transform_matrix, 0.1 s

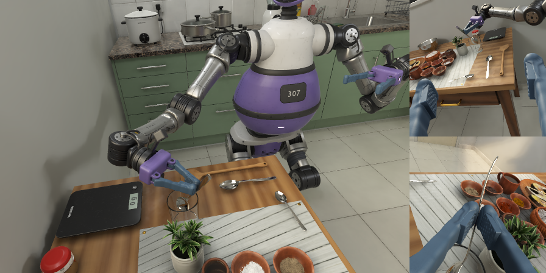R 649 -494 914, 60 77 -24, 80 -59 9, 1. L 411 93 1002, 24 -97 -7, -97 -24 -5, 100. Camera 1068 -516 1321, -83 11 -55, 17 98 -6
right matrix: 0.070 0.800 0.596 0.649 0.243 -0.593 0.768 -0.494 0.968 0.091 -0.236 0.914; gripper: 0.001
left matrix: -0.028 -0.970 0.241 0.411 -0.079 -0.238 -0.968 0.093 0.997 -0.046 -0.070 1.002; gripper: 0.100

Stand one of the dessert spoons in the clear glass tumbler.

right matrix: 0.072 0.800 0.595 0.647 0.245 -0.593 0.767 -0.496 0.967 0.090 -0.239 0.890; gripper: 0.000
left matrix: -0.027 -0.970 0.240 0.411 -0.079 -0.238 -0.968 0.093 0.997 -0.046 -0.070 1.002
